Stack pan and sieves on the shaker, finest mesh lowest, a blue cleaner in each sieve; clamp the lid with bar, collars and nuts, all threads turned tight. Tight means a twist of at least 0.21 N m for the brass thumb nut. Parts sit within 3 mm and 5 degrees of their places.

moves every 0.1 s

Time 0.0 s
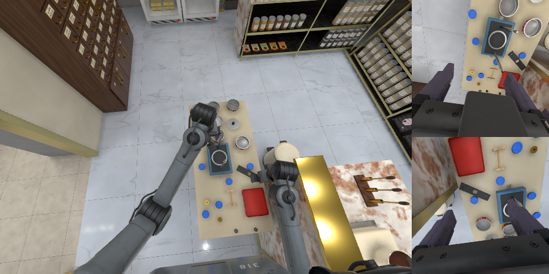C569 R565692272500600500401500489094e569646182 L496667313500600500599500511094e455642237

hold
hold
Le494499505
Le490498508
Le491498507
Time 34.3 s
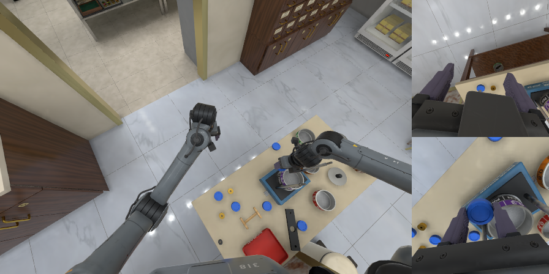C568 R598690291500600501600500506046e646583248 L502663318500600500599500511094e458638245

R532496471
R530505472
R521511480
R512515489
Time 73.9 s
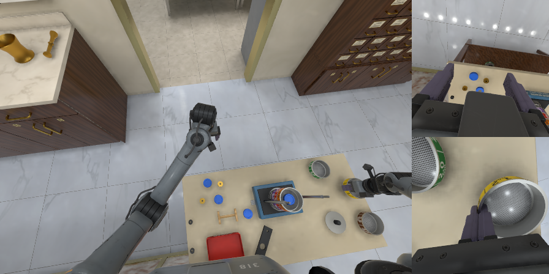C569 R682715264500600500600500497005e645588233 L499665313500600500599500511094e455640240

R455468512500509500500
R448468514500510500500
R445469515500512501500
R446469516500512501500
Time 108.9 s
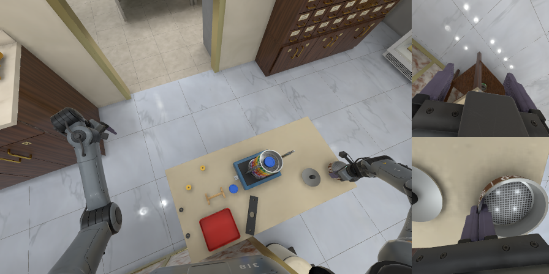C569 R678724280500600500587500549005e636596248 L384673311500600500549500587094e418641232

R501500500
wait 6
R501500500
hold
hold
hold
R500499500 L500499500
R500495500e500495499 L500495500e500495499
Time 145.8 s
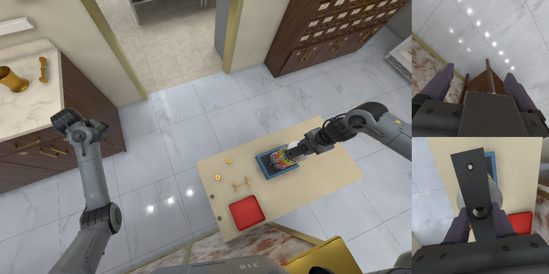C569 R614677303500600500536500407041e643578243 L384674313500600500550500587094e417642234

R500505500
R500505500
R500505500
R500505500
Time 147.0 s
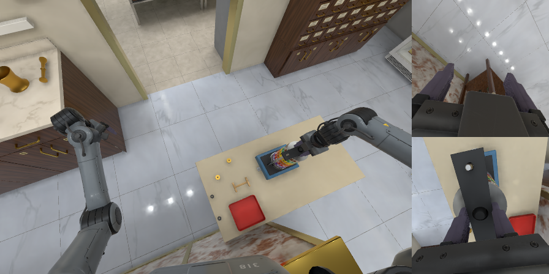C569 R613684304499600500536500407041e642580245 L384674313500600500550500587094e417642234

R500506499
R500500500500500500500
R500499500500500498500
R500499500
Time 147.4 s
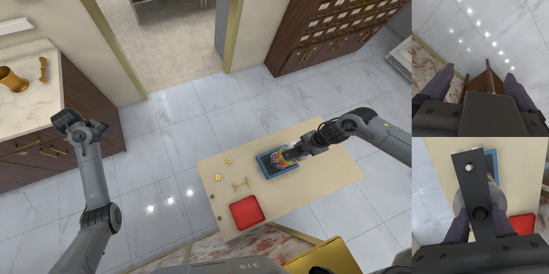C569 R613684304499600500536500407041e641580245 L384674313500600500550500587094e417642234

R500499500500500500500
hold
hold
R501500500
R501501500
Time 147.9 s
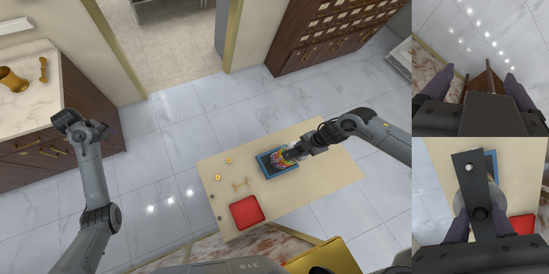C569 R614684304499600500536500407041e642580245 L384674313500600500550500587094e417642234

hold
R500502500500500499500
hold
hold
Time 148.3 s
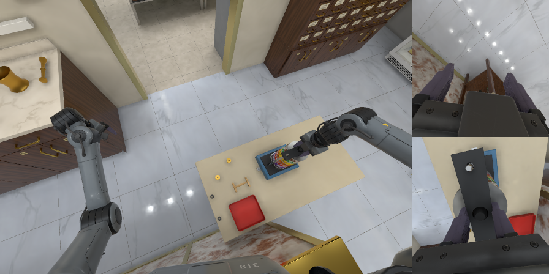C569 R614684304499600499536500407041e641580245 L384674313500600500550500587094e417642234

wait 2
R500502500
hold
R501502500
R501502499
hold
R500502498
R499502499
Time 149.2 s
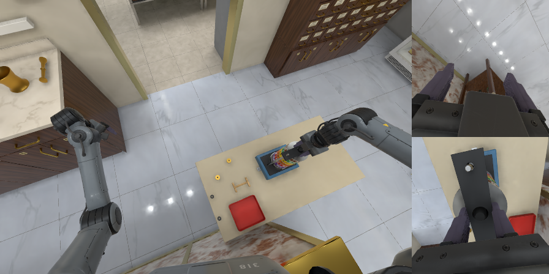C569 R614684303499600500536500407041e642580245 L384674313500600500550500587094e417642234

hold
hold
R498503500
R498502501
R499502501
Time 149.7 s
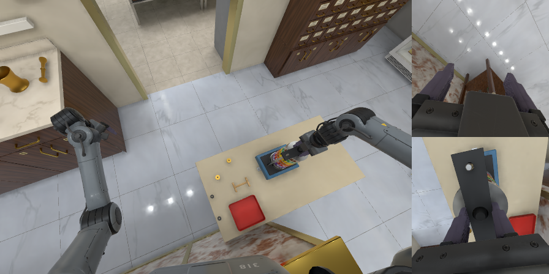C569 R613685304500600499536499407041e641581246 L384674313500600500550500587094e417642234

hold
R501500500
R500501500
R500502500
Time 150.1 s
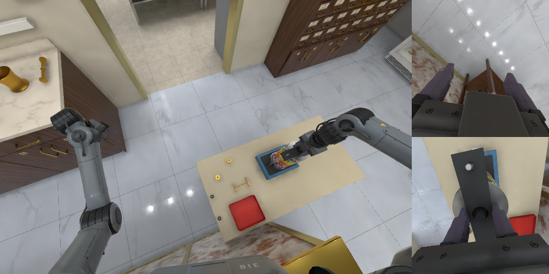C569 R613685304500600500536500407041e641581246 L384674313500600500550500587094e417642234

R500502500
R500502500
R500502500
R500503500
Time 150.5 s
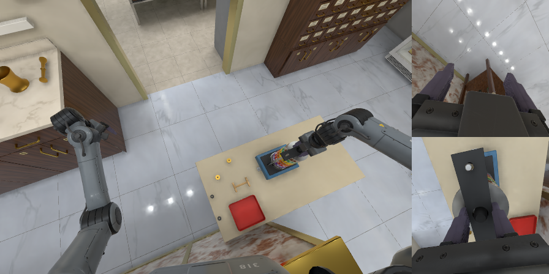C569 R613686304501600500536500407041e641581246 L384674313500600500550500587094e417642234

hold
R499503499500500500500
hold
R500502499500500500500
R500502499500500499500
hold
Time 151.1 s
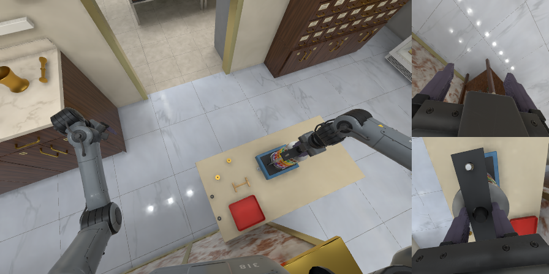C569 R613686304502600501536500407041e641581246 L384674313500600500550500587094e417642234

R500500500500500500500
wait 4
R500500500500500500513
hold
hold
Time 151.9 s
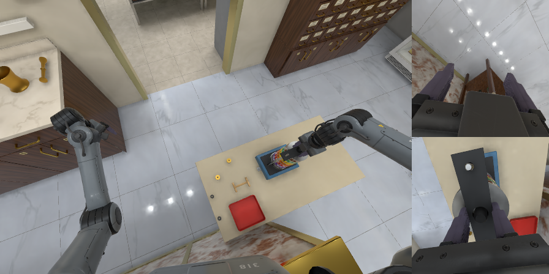C569 R613686304502600501536500407041e641581246 L384674313500600500550500587094e417642234

hold
hold
hold
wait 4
R499500500
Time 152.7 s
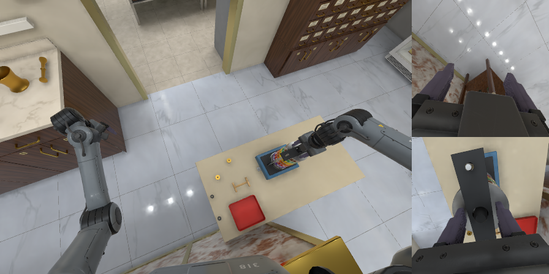C569 R613686304502600501536500407054e641581246 L384674313500600500550500587094e417642234

hold
hold
R500494500
R500487500
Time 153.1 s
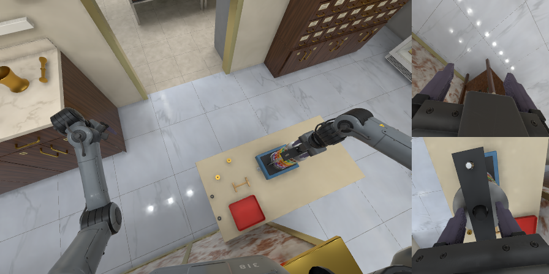C569 R613684304502600500536500407054e641581246 L384674313500600500550500587094e417642234

R499481500
R496478498500500500486
R485480495500500501500
R473486491
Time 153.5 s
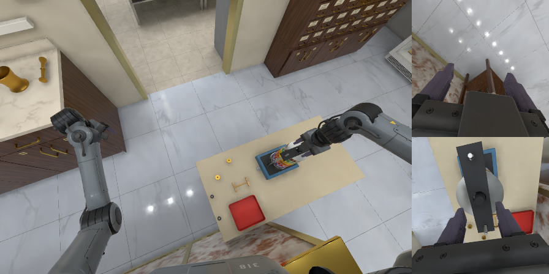C569 R608675302501600501536500407054e642578244 L384674313500600500550500587094e417642234

R460495484
R450505477
R450517471499500501500
R454526468
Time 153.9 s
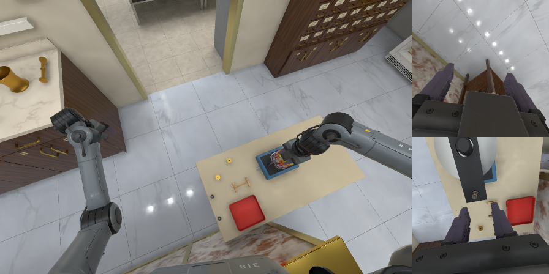C569 R588680291500600500536500407040e640582248 L384674313500600500550500587094e417642234

R458533467
R460537466e486523515
R461539466500499500500
R462540468
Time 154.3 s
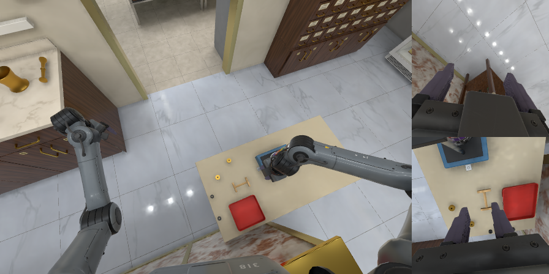C569 R569696277501600500537500407040e634593255 L384674313500600500550500587094e417642234

R460540468500498501500
R458538468
R459535466500498500500
R460534463
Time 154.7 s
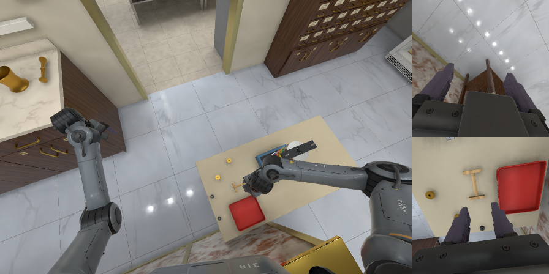C569 R551713262500600500539500408040e622610259 L384674313500600500550500587094e417642234

R462534461e468535501
R464534459e468534497
R465535458500501500500e468534492
R466535457e467533488
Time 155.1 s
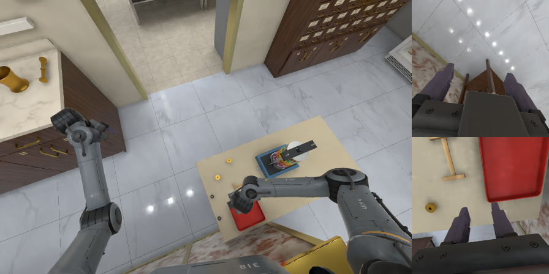C569 R535729243501600500538500408040e607626258 L384674313500600500550500587094e417642234

R467534458500501500500e467530487
R469534459500502501500e466528486
R473531464
R479526471501501500500
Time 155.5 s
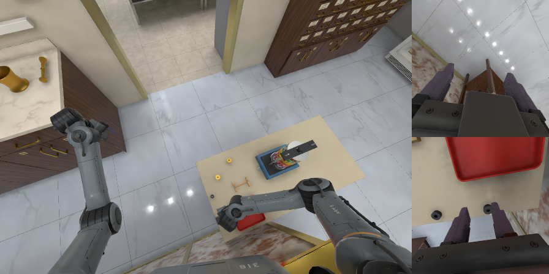C569 R522743226500600500536500407040e591638252 L384674313500600500550500587094e417642234

R487518481
R493512489
R498506496
hold
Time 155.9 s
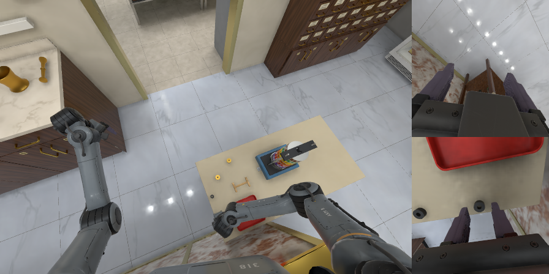C569 R519748222500600501536500407040e585642249 L384674313500600500550500587094e417642234

hold
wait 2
R500504501
R500508502499500501500
R500511502
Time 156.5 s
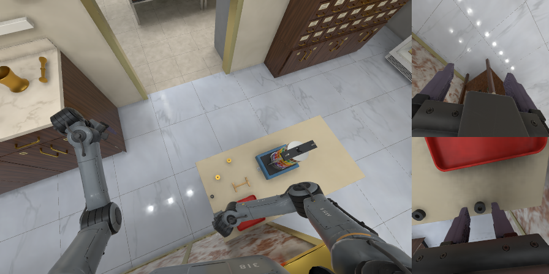C569 R519750222500600500536500407040e585642249 L384674313500600500550500587094e417642234

R500512501500500500460
R500509500
R500505499
hold
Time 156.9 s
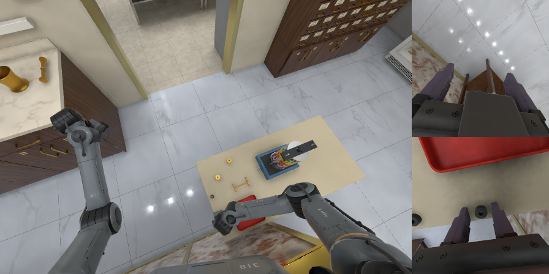C569 R519754223500600500536500407040e583643248 L384674313500600500550500587094e417642234

R500501500
hold
hold
hold
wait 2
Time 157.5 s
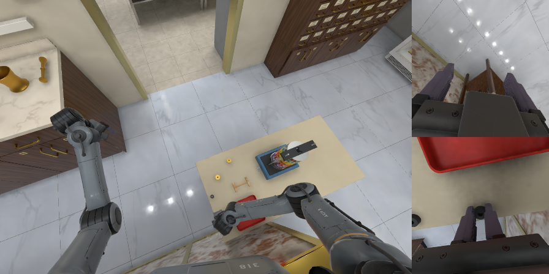C569 R519754223500600500536500407019e583643248 L384674313500600500550500587094e417642234

R501495501
R503489503
R510482509
R517477517
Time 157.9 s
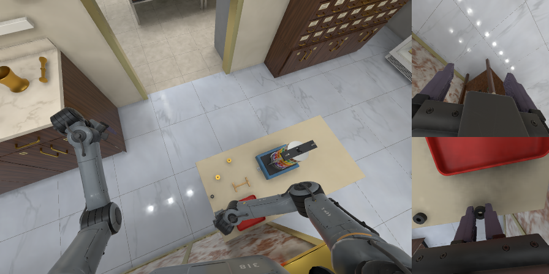C569 R521749224500600500536500407019e587641250 L384674313500600500550500587094e417642234

R527471527e532479515
R535467534e538472517
R539466538e541468514
R541466537e542466510
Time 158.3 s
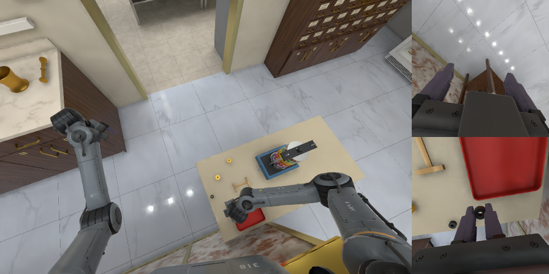C569 R535735238500600500536500407019e604629256 L384674313500600500550500587094e417642234

R542466537e541463507
R543466537e539461503
R544465536e537459499
R545466534
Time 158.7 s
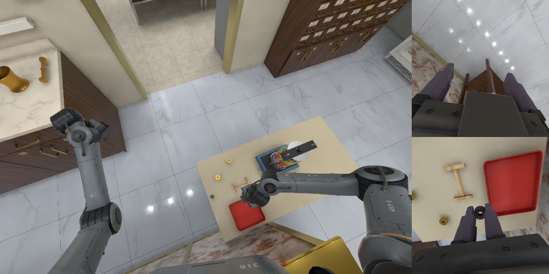C569 R554719255500600500536500407019e622611257 L384674313500600500550500587094e417642234

R545466532
R546465530
R547464529
R547464527
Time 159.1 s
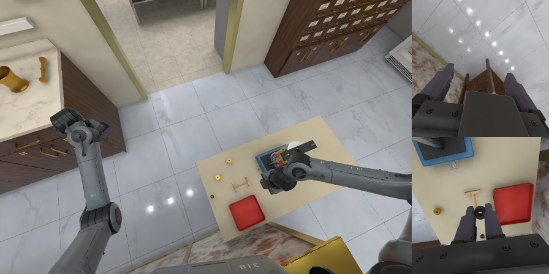C569 R575703268500600500536500407019e636593250 L384674313500600500550500587094e417642234

R548463525
R548463523
R546462524
R545462527
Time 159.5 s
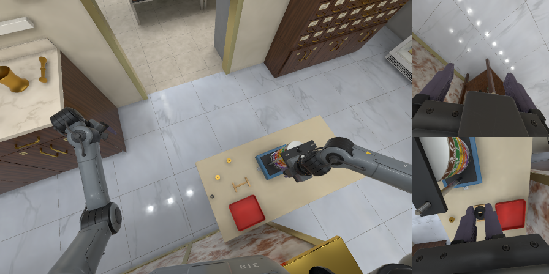C569 R596686279499600500536500407019e644578238 L384674313500600500550500587094e417642234

R544466534
R543471539
R542475542
R542478542
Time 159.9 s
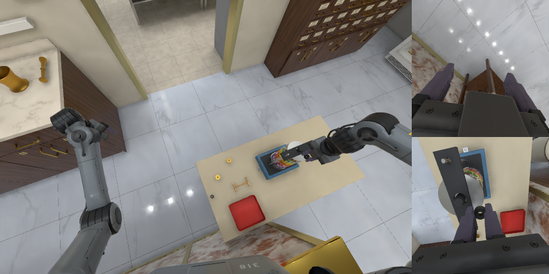C569 R616673295499600500536500407019e646574235 L384674313500600500550500587094e417642234

R537483538
R529489531
R519496521e496499513
R511502512
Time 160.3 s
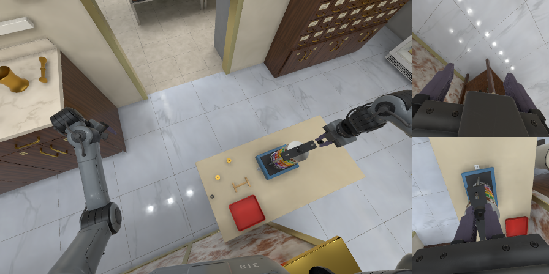C569 R629667309499600499536500407019e644574242 L384674313500600500550500587094e417642234

R505508506
R502512500
R500508499
R500503500
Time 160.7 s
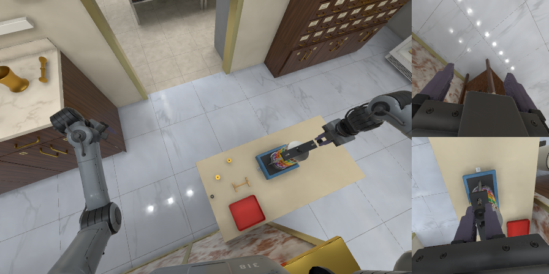C569 R631671310500600500536500407019e643575243 L384674313500600500550500587094e417642234

hold
hold
hold
R500502500
R500505500
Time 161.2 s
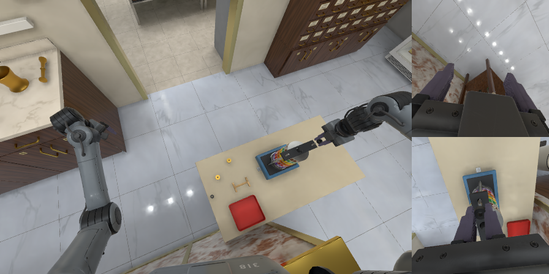C569 R631671310500600500536500407019e643575244 L384674313500600500550500587094e417642234

R500506500
R500505501
R500505501
R500506500
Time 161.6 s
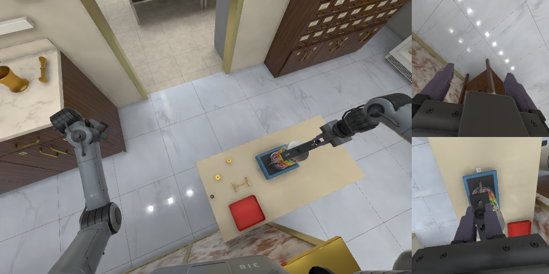C569 R631674310500600500536500407019e642576244 L384674313500600500550500587094e417642234

R500506499
R500505500
R500505501
R500506500
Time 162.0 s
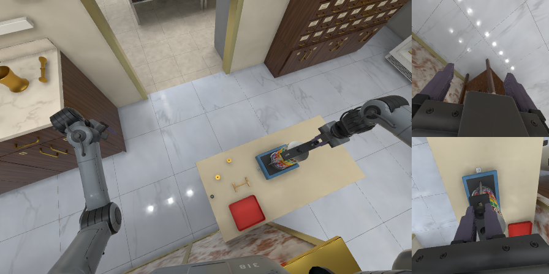C569 R631676310500600500536500407019e642577245 L384674313500600500550500587094e417642234

R500506500
R500505500
R500505500
R500506500
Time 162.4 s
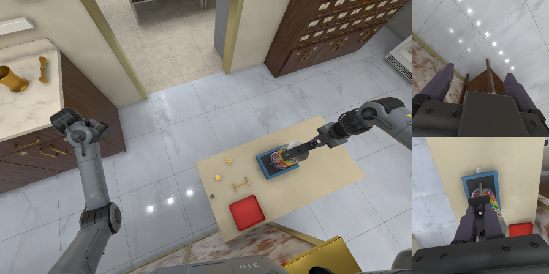C569 R631679310500600500536500407019e642577246 L384674313500600500550500587094e417642234

R500506500
R500505500
R500505500
R500506500
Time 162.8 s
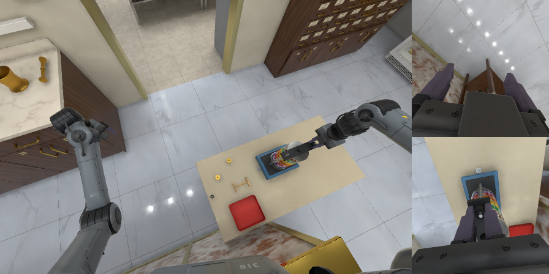C569 R631682310500600500536500407019e641578246 L384674313500600500550500587094e417642234

R500506500
R500505500
R500503500
hold
hold
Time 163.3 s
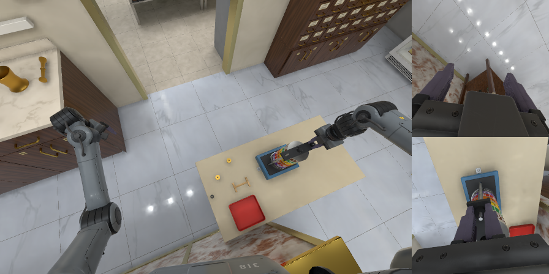C569 R631683310500600500536500407019e641579247 L384674313500600500550500587094e417642234

R500500500
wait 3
R500500500500500500513
R500501500
hold
hold
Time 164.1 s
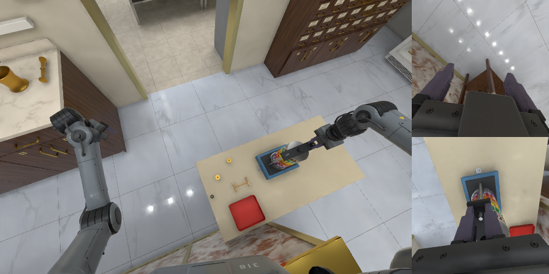C569 R631683310500600500536500407022e641579247 L384674313500600500550500587094e417642234

hold
hold
hold
hold
R500494500
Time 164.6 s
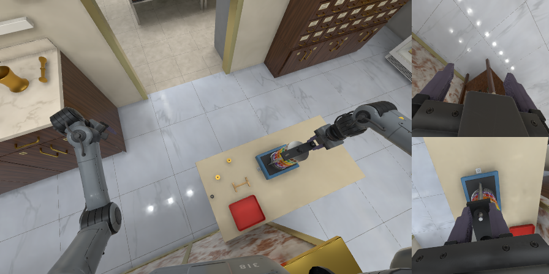C569 R631683310500600500536500407032e641579247 L384674313500600500550500587094e417642234

R500487500
R500482500
R498481499500500500508
R488483496
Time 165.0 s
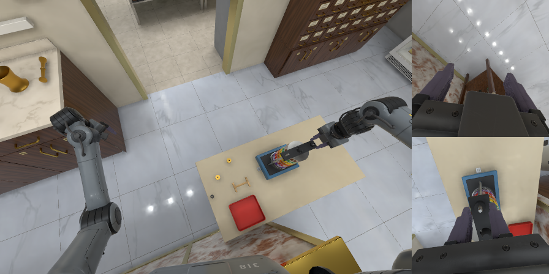C569 R630676310500600500536500407032e642577245 L384674313500600500550500587094e417642234

R477487492
R463491486
R452493482
R445498478
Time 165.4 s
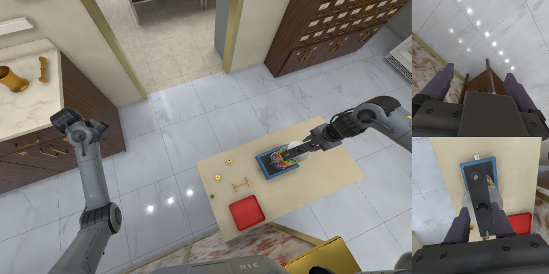C569 R615671305500600500536500407040e643576243 L384674313500600500550500587094e417642234

R442504476
R443511477
R447516477e489511520
R449524477
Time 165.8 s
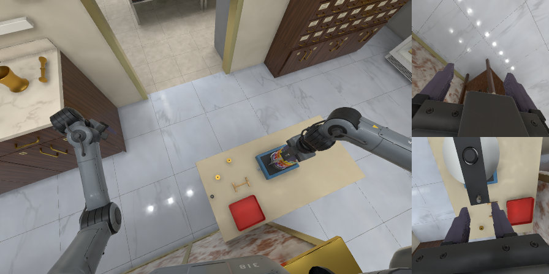C569 R590676294500600500536500407040e640580249 L384674313500600500550500587094e417642234

R450530477
R452536475
R455540476
R457543477500501500500
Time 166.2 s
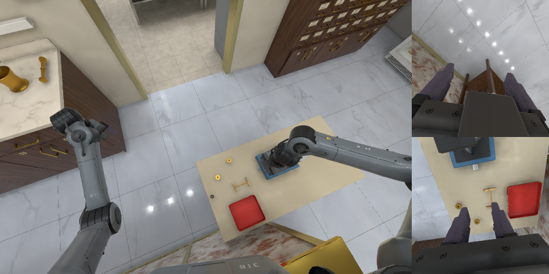C569 R568691284500600500536500407040e631592260 L384674313500600500550500587094e417642234

R458544478
R459545477e468535515
R460545477e465535512
R458542477e463536508
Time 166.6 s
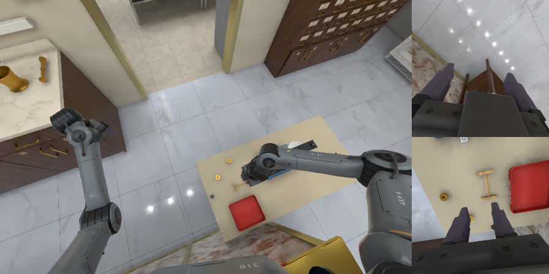C569 R550712274500600500535500406040e616608267 L384674313500600500550500587094e417642234

R456540475e460536504
R454538474e457535501
R454537475e455534498
R454536475e454532494
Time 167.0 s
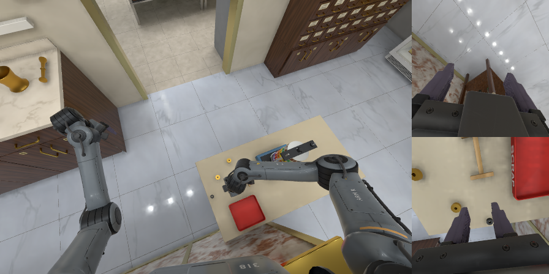C569 R529729263500600500535500406040e596624268 L384674313500600500550500587094e417642234

R455535476e454529491
R461532479e458523489
R469528484
R480520490
